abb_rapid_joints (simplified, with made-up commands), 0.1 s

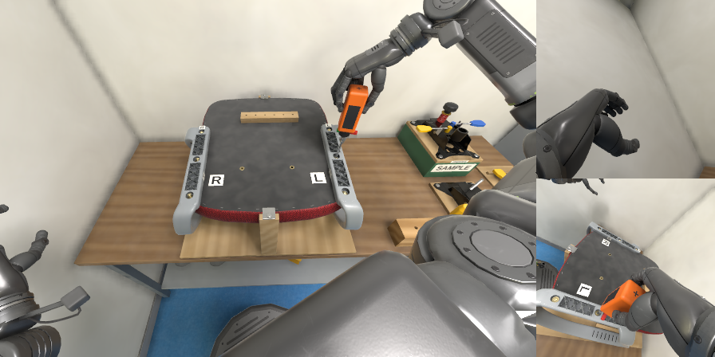R joints 72 89 -49 97 118 -86 -37, 358 -438 435, -4 2 -100, 63 77 -1, 36, tips 20 20 124, 22 72 125, 5 71 125, -10 43 56, -22 41 51. L joints -15 26 -1 131 -62 -22 96, 446 276 353, 95 -8 -29, -30 -23 -93, 60, tips 15 -9 124, 21 -84 125, 4 -84 125, -13 -85 121, -28 -87 109. Torso joints 363. Base. Head -29 50. Camera 59 -40 710, 56 -31 -77, -49 -87 0
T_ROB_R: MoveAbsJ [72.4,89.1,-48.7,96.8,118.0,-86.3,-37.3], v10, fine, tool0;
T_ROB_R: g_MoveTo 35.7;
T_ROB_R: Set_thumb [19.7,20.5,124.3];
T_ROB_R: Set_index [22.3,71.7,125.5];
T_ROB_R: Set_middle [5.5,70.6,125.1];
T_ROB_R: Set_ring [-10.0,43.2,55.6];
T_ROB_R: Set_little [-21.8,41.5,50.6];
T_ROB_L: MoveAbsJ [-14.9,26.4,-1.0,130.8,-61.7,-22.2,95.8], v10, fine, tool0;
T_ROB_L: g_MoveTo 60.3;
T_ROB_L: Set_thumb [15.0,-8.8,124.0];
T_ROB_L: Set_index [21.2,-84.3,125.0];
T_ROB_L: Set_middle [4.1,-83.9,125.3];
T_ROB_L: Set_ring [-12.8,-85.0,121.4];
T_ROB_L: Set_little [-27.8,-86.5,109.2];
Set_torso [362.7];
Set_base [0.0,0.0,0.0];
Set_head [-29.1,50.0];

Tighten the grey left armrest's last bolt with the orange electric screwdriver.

T_ROB_R: MoveAbsJ [73.1,88.1,-47.9,95.9,118.2,-88.3,-37.9], v40, fine, tool0;
T_ROB_R: g_MoveTo 21.0;
T_ROB_R: Set_thumb [21.7,53.3,114.1];
T_ROB_R: Set_index [21.1,54.3,120.5];
T_ROB_R: Set_middle [5.2,56.7,120.1];
T_ROB_R: Set_ring [-10.0,43.1,55.3];
T_ROB_R: Set_little [-21.4,41.5,50.7];
T_ROB_L: MoveAbsJ [-14.9,26.4,-0.9,130.8,-61.8,-22.1,95.9], v10, fine, tool0;
T_ROB_L: g_MoveTo 60.0;
T_ROB_L: Set_thumb [15.8,-9.6,124.0];
T_ROB_L: Set_index [21.2,-84.4,125.0];
T_ROB_L: Set_middle [4.1,-84.7,124.8];
Set_base [-0.1,0.1,0.0];
Set_head [-29.2,50.0];
